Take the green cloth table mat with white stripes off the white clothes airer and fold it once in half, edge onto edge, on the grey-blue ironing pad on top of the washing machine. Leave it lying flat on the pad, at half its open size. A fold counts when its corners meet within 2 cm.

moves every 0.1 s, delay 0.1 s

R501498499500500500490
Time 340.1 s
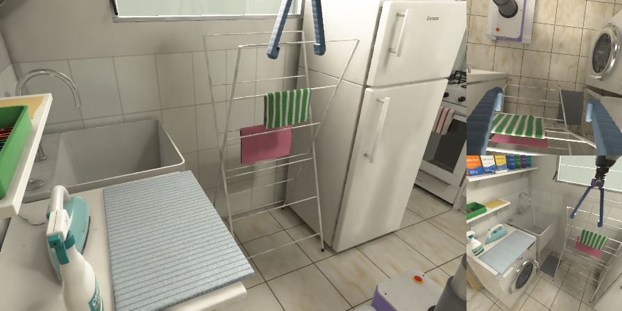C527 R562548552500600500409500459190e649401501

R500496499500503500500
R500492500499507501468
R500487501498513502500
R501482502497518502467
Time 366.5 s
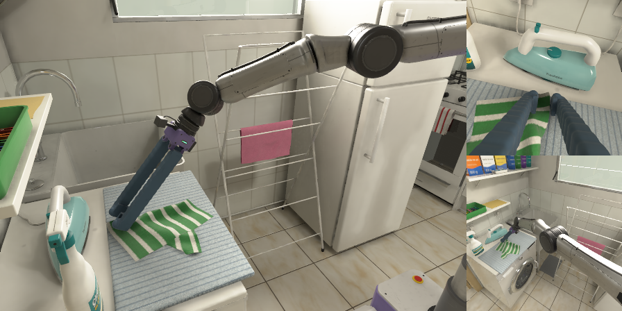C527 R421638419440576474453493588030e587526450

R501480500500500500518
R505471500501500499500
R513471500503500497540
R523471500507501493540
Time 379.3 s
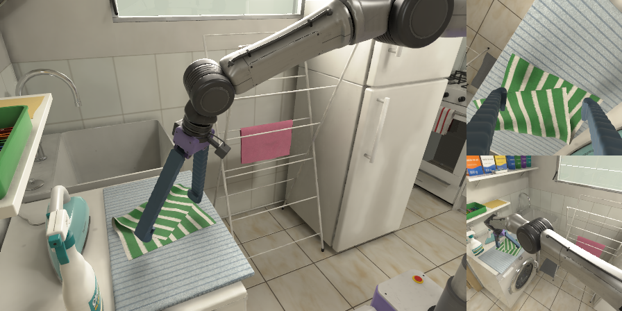C527 R458634420469593520446501416172e590501422

R502471529498479496500
R502477525498482496500
R501484518499486497500
R502487511500491498500
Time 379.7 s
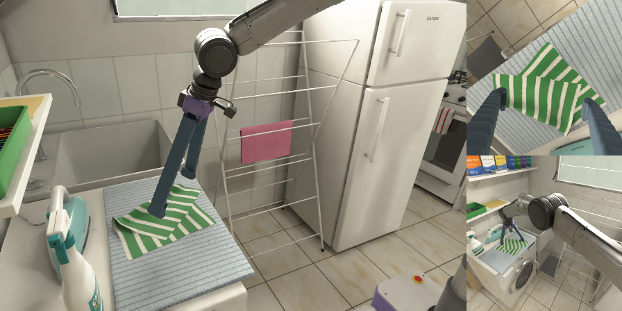C527 R459623432468595508474500403172e590480436

R501492504500496499500
hold
hold
R501499500
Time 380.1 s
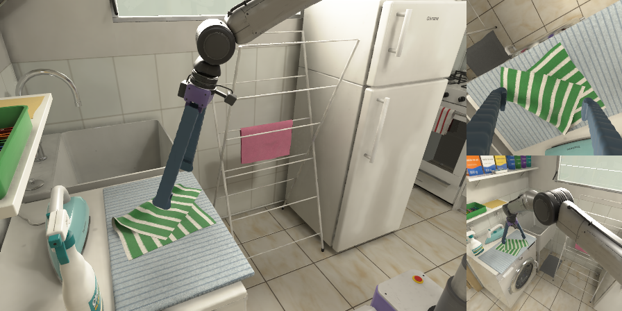C527 R459620435469595505483500402172e591477440

hold
R500500500500499500484
R496506503500497501500
R493514508500495502460
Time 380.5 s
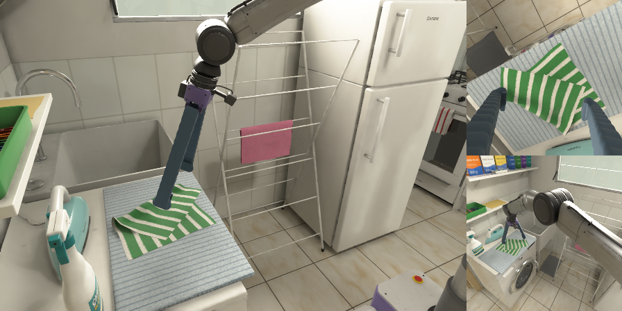C527 R459620435469595505483500401172e591478440

R490522512500492503474
R488525513500491505483
R490525511500492505500
R494523507501495503500
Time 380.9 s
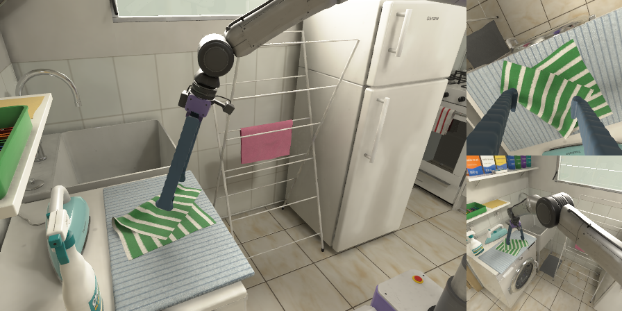C527 R455629440465594502493500400121e589483444

R497520503
R499518501500499501500
R500514500
R500508500
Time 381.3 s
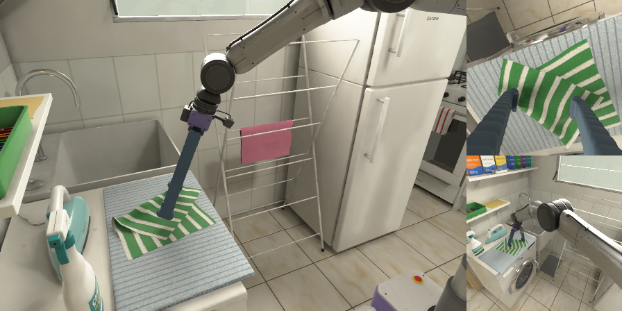C527 R453638441463593501498500400121e588490446

R500504499
hold
hold
R503500496500503500500
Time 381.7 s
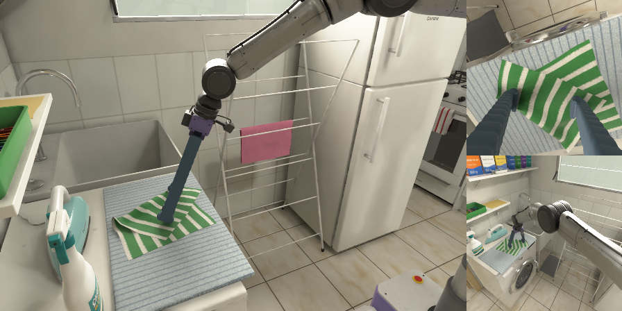C527 R453641442462593501499500400121e588492446

R504500492500507500500
R506500488500510500500
R506500487500511500500
R506500486500511500500
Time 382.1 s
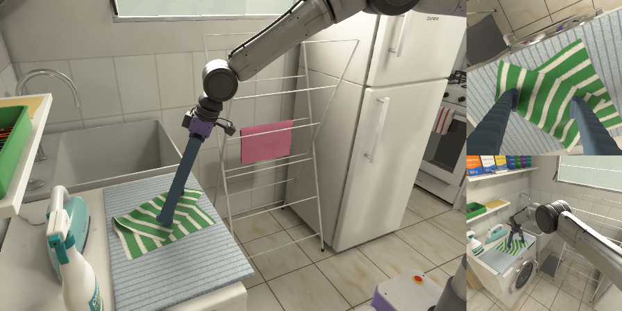C527 R454641439462593504490500400121e588490443

R505500488500510500500
R504500492
hold
R501500500500501499500
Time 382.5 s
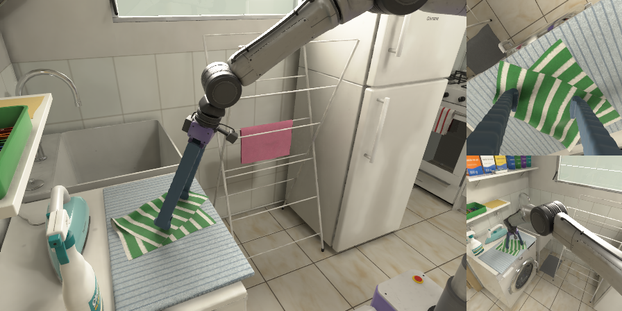C527 R456641435463593509478500402121e589490437

hold
hold
hold
R501500496500503501500
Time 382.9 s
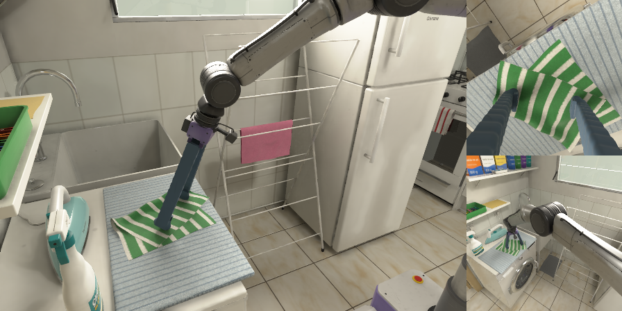C527 R456641435464593509477500403121e588491437

R502500492500506501500
R503500488500509501500
R503500486500511501500
R504500484500512501500
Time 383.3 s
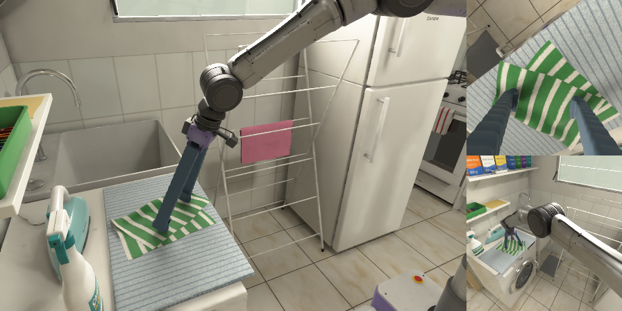C527 R456641431464592512468500405121e589491434

R503500484501513501500
R502500484501513501500
R500500485500512501500
R500501486500511501500
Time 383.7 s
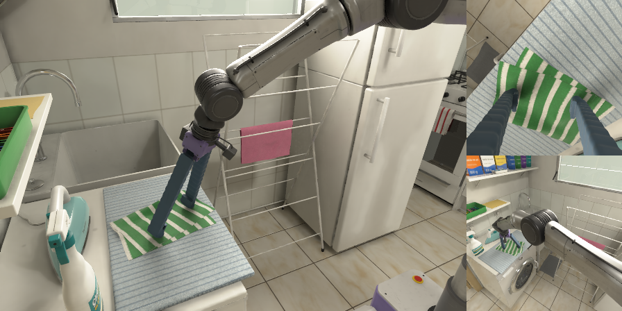C527 R457641425466592519452500412121e590496426

R500500487500510501500
R499500488501509501500
R499500490501508501500
R499501493501506501500
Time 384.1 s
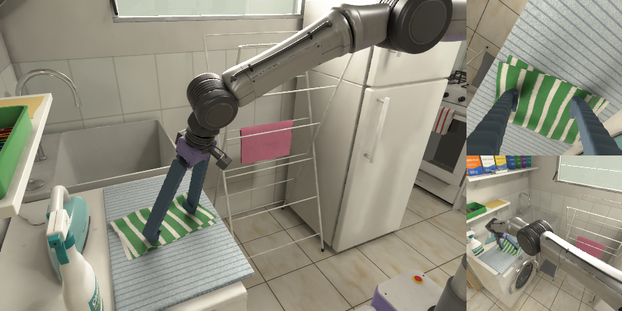C527 R457641420468592524440500420121e590507420

R499501495500504500500
R499500496500502500500
R500501499
hold
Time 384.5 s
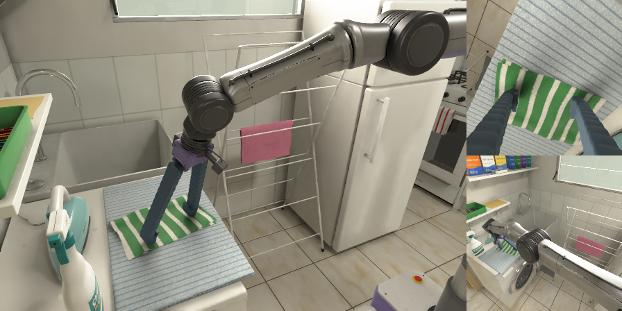C527 R457641418469592525436500423121e591517418

hold
hold
hold
R500500499501501500500
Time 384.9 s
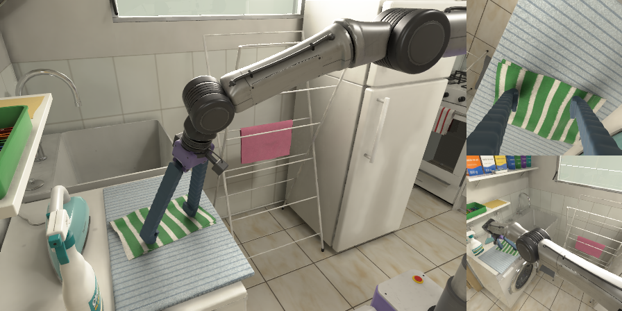C527 R457641418469592526436500423121e591517418

R501500498501502501500
R501500498501502501500
R502501498501502500500
hold
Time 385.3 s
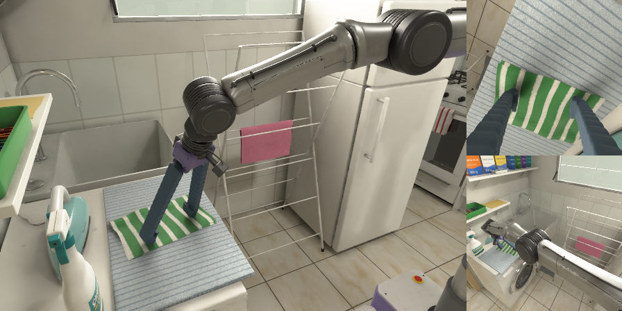C527 R457641418469591527435500424121e591517417

hold
hold
hold
R501491500
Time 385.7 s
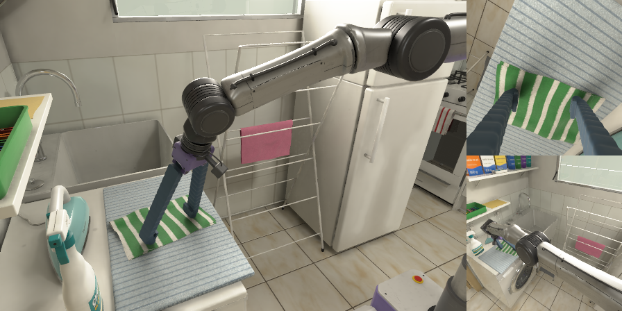C527 R457641418469591527434500425121e591520417

R501482500500501500507
R502473503500500499500
R503470507499498498525
R505464512498497497500
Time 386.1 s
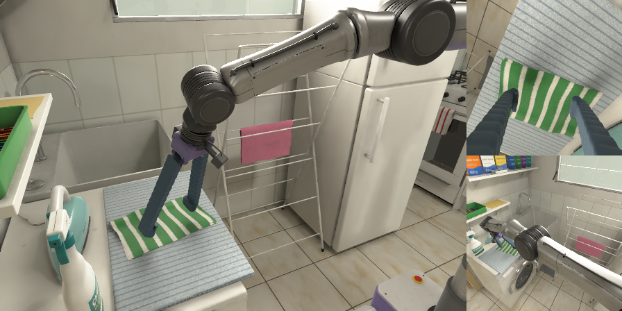C527 R457635418469591527434500425121e591512417

R508458517497496496540
R509453520496495495540
R509455520496495494535
R507457520496496494500
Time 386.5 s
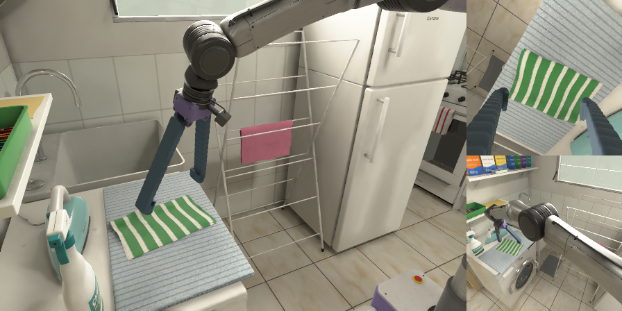C527 R460616426472594521440500420170e591488424

R507461517497496495510
R506469513498497496500
R505478508499498497500
R502490504
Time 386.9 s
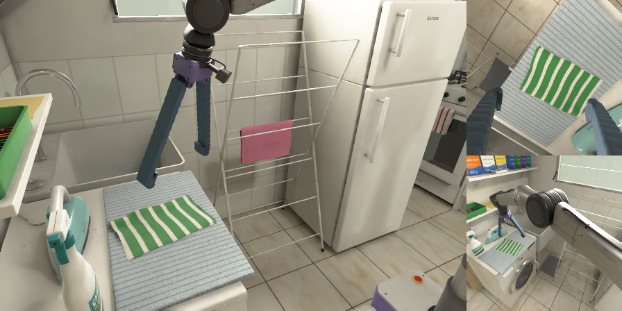C527 R462601432476596516444500417190e592477432

R501496501
hold
hold
hold
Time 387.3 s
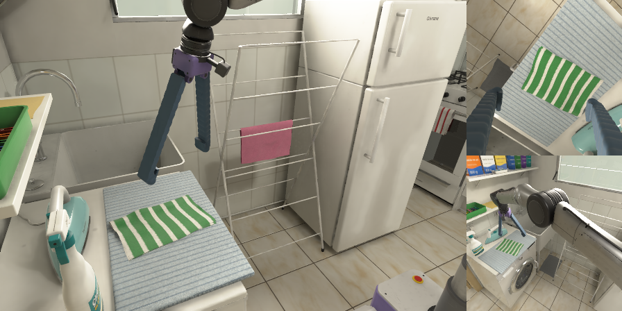C527 R463600433477596516444500417190e592476433

hold
hold
hold
hold
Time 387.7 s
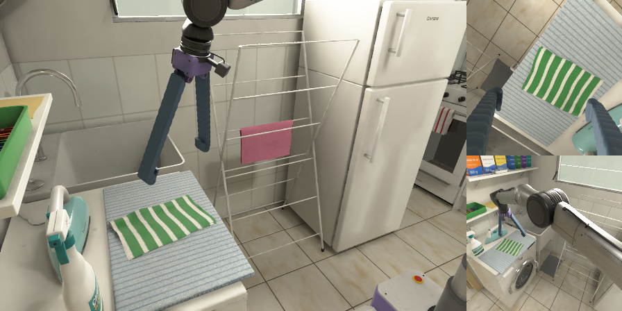C527 R463600433477596516444500417190e592477433

hold
hold
hold
hold
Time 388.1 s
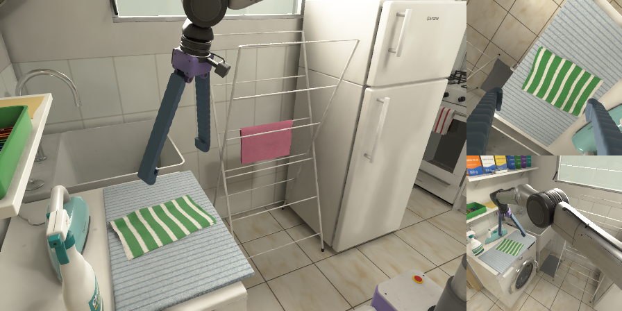C527 R463600433477596516444500417190e592477433

done
